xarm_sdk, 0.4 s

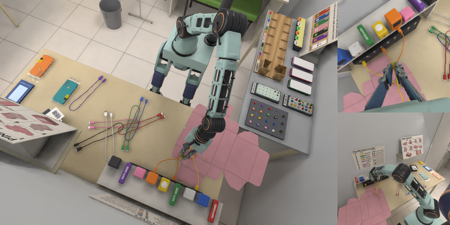R 608 204 173, 32 -14 -94, -37 -93 1, 11. Base. Camera 819 102 1105, -38 -4 -92, -34 93 10
arm.set_servo_cartesian([608.5, 204.5, 173.5, 179.5, -20.4, -21.4])
arm.set_gripper_position(70)
base.move(0.0, 0.0, 0.0)

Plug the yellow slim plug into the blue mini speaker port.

arm.set_servo_cartesian([647.4, 310.1, 154.6, 179.8, -20.5, -5.4])
arm.set_gripper_position(0)
base.move(-0.1, -0.1, 0.0)
